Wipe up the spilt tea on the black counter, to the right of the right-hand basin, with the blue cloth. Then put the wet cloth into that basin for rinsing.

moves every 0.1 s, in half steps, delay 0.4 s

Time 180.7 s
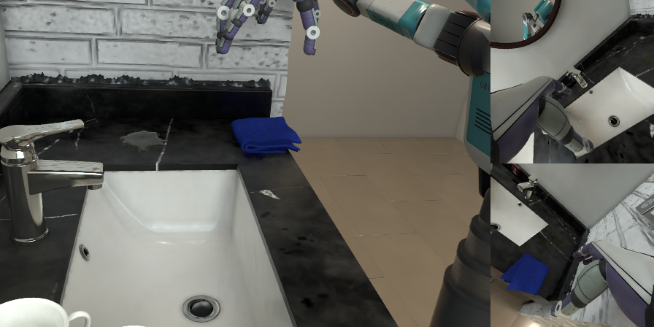C525 R528540520500600500401500483093t515490622i521603619m504605623r487605619l472601598e577530594 L510531409500600500599500517093t515510622i521397619m504395623r487394619l472398598e586524363

hold
L502514524500506500500t500499500i500501500m500501500r500501500
L506536562500514500500t500499500i500501500
L507550588500520500500t500497500r500502500l500501501
L507554592500522500500t500488502i500505502m500503501r500502500l500502501
R502498500 L507552592500522500500t500499500i500499500m500501500
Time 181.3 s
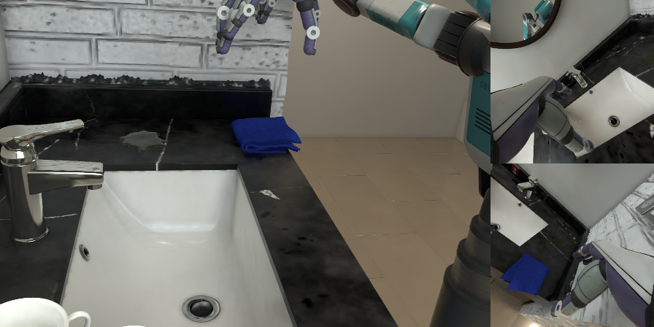C525 R528540520500600500401500483093t515490622i521603619m504605623r487605619l472601598e577530593 L511533411500600500599500515093t515510622i521397619m504395623r487395619l472398598e586524363

L507552592500522500500t500492501i500503501m500503500r500502500e469518528
L507554592500522500500t500504499i500499500m500500499l500499500e471518528
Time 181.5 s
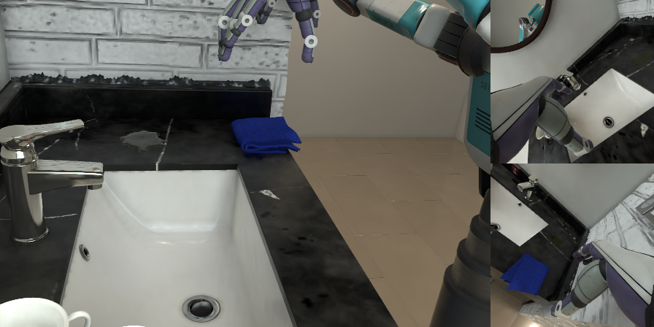C525 R528540520500600500401500483093t515490622i521603619m504605623r487605619l472601598e577530593 L511538421500600500600500508093t515509622i521398619m504396623r488396619l472399598e583527365

L509554590502522500500t500498500i500502501r500502500l500501501e469518532
L509552590502522500500t500490501i500506502m500503501
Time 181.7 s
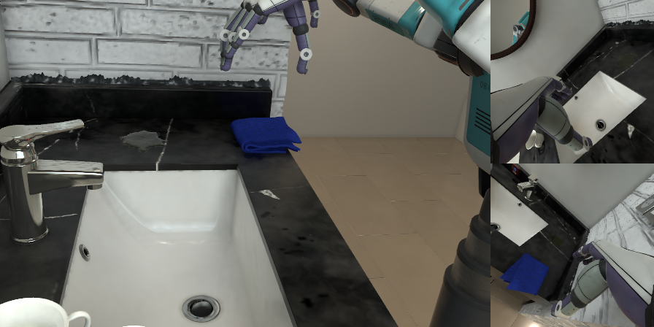C525 R528540520500600500401500483093t515490622i521603619m504605623r487605619l472601598e577530593 L512544431500600500600500499089t515502623i521400620m504397623r488397619l472400599e579529368

L507552590500522500500t500501499i500501500m500502500l500501500
L507552592500522500500t500500499i500501500m500503500r500501500l500501501
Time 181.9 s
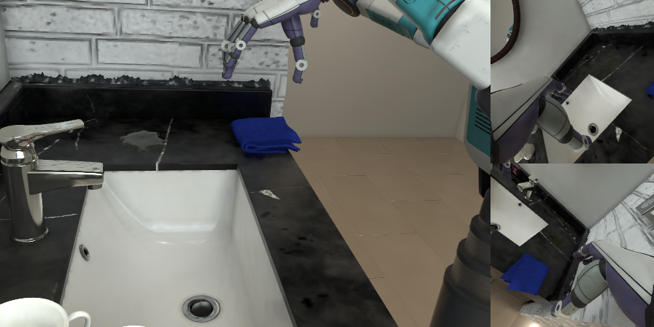C525 R528540520500600500401500483093t515490622i521603619m504605623r487605619l472601598e577530593 L513550441500600499600500491088t515502623i521400620m504399623r488398620l472400599e576531371

L507554592502522502500t500506499m500499500r499500500l501500500
L507554590502520502500t500502500i500499500m500499500r500502500l500502501
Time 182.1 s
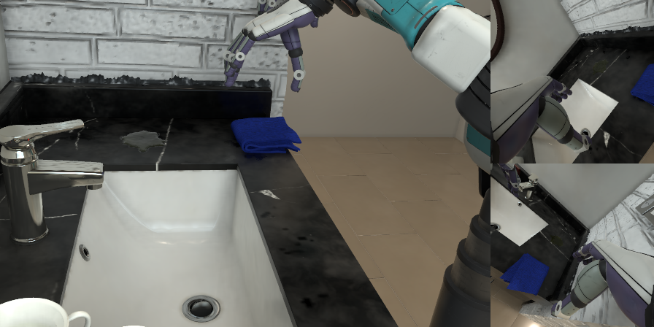C525 R528540520500600500401500483093t515490622i521603619m504605623r487605619l472601598e577530593 L514556451500600500598500482086t515501623i521401621m504398623r488399620l472401600e572533375

L507552590500520500500t500501500i500497499m500501500r500500499l500501500
L507552590500522500500i500499500m500503500r500502500l500502501e472522558
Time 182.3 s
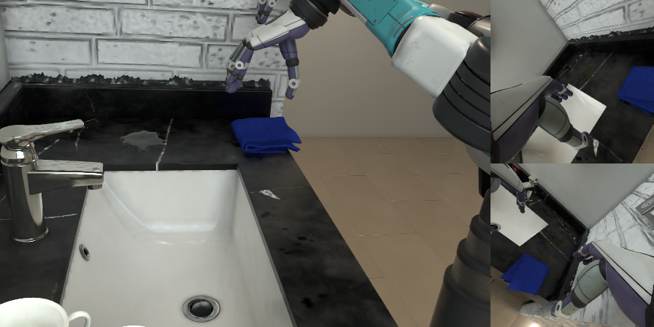C525 R528540520500600500401500483093t515490622i521603619m504605623r487605619l472601598e577530593 L514562462500600499597499474084t515501623i521402621m504400623r488400620l472401600e568536381

L509554592500522502500t500501500i500499500m500499500r500502500e476522557
L509552590502522502500t500486501i500507502m500503501
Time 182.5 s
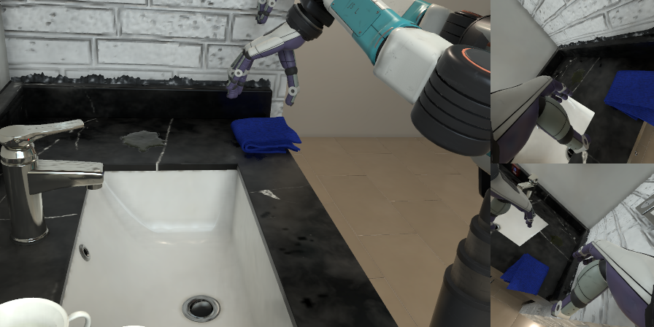C525 R528540520500600500401500483093t515490622i521603619m504605623r487605619l472601598e577530593 L515568472500600500594500466087t515502622i521402621m504400623r487400620l472402600e565540387

L507552590502522500500t500499500i500501501m500502500l500498499
L504538566500516500500m500499500l499500500
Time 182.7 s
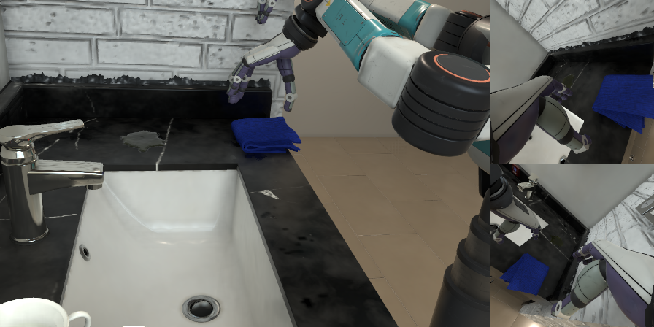C525 R528540520500600500401500483093t515490622i521603619m504605623r487605619l472601598e577530593 L516574482500600500591499458087t515502622i521400620m504401623r487401619l472403601e561542393

L503516528t501488499i500508501m500505499l500501500
Lt500503499i500501500m500501499l500502501
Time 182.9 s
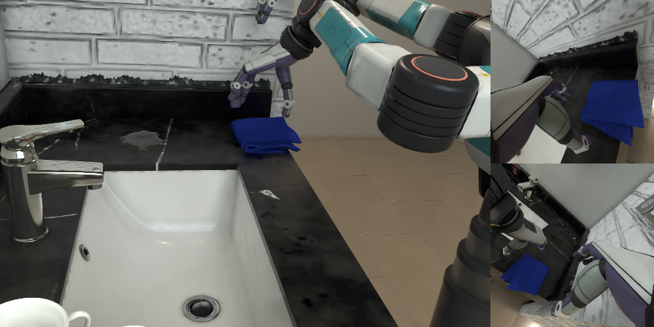C525 R528540520500600500401500483093t515490622i521603619m504605623r487605619l472601598e577530593 L517580492500600500587500451085t515501623i521401621m504401623r487403619l472404601e559545400

Lm500501500
Ll500501501
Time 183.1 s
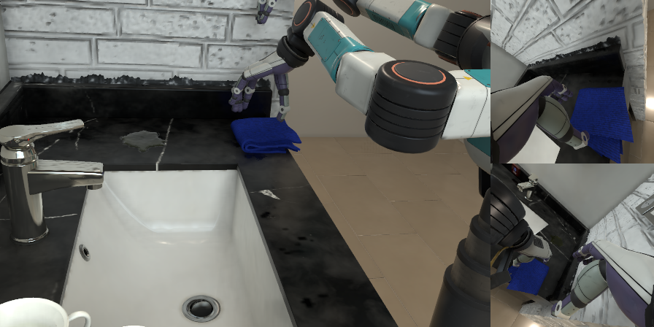C525 R528540520500600500401500483093t515490622i521603619m504605623r487605619l472601598e577530593 L517585500500600499584499445081t515498623i521403621m504403623r487403619l472403601e557548407

Ll501500500
Ll500499500
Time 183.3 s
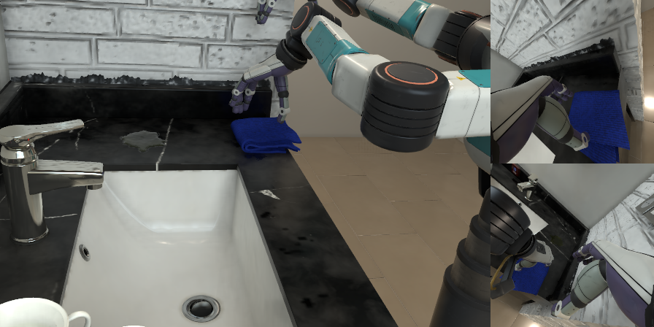C525 R528540520500600500401500483093t515490622i521603619m504605623r487605619l472601598e577530593 L517585501500600500583500445071t515492623i521408622m504405623r487403619l472404601e557548407

hold
hold
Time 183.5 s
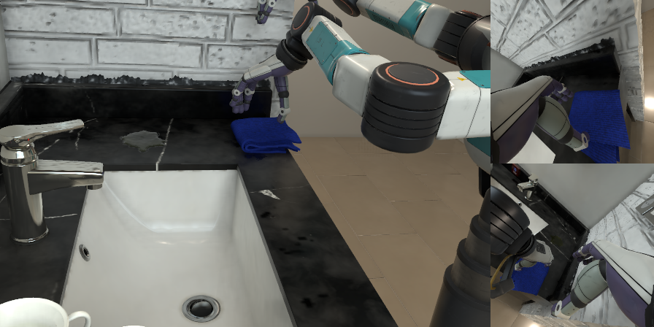C525 R528540520500600500401500483093t515490622i521603619m504605623r487605619l472601598e577530593 L517585501500600500583500445081t515500622i521404621m504403623r487403619l472405602e557548407

L502532500
L502564500
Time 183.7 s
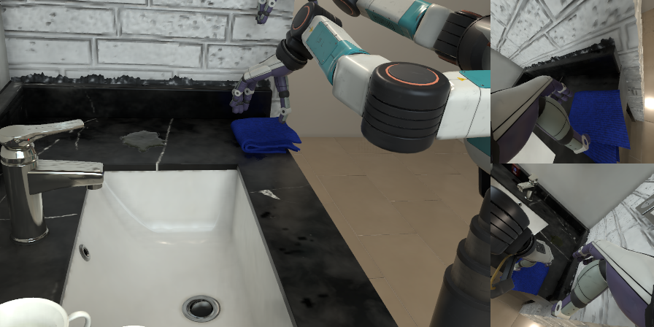C525 R528540520500600500401500483093t515490622i521603619m504605623r487605619l472601598e577530593 L517585501500600500583500445082t515501622i521404621m504403623r487403619l472404602e557548407

L500560500
L500534500t500498500i500509502m500501500r500502500l500501501e502514498
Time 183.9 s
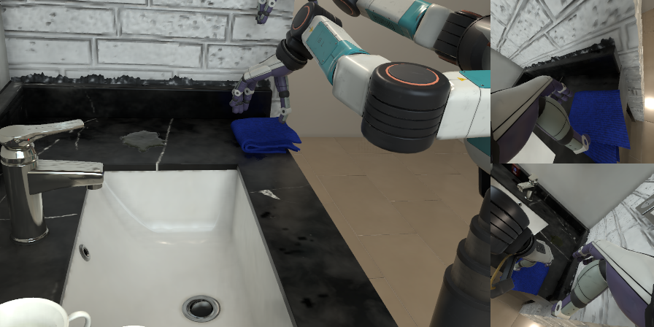C525 R528540520500600500401500483093t515490622i521603619m504605623r487605619l472601598e577530593 L517585501500600500583500445083t515501622i521404621m504403623r487403619l472404601e557548407

L502516500t500495500m500504500r500505500l500504502
L502510500r500505500
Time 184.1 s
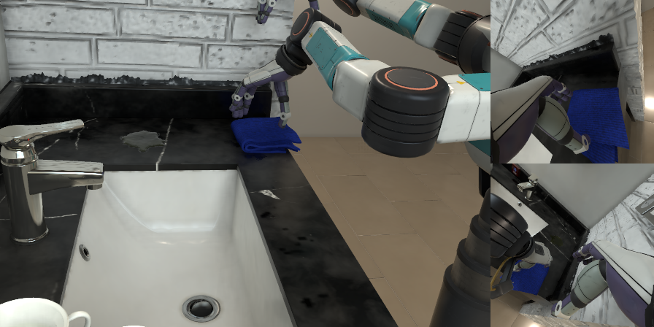C525 R528540520500600500401500483093t515490622i521603619m504605623r487605619l472601598e577530593 L518592501500600500583500445083t515501622i521404621m504403623r487403619l472404601e558553407

Lt500495500m500505500r500505500l500504502
Lt500496500m500505500r500505500l500504502
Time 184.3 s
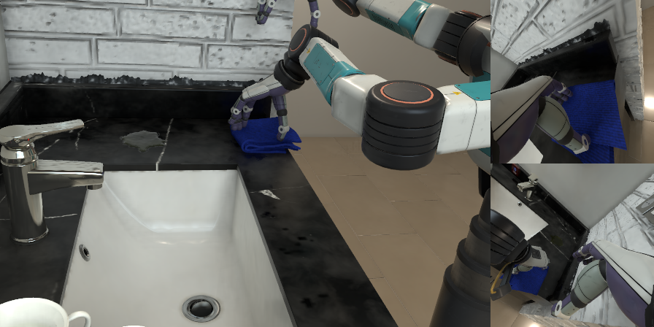C525 R528540520500600500401500483093t515490622i521603619m504605623r487605619l472601598e577530593 L517596501500600500583500445082t515501622i521405621m504403623r487403619l472404601e558554406

Lt500496500m500505500
Lt500496500m500505500r500503500
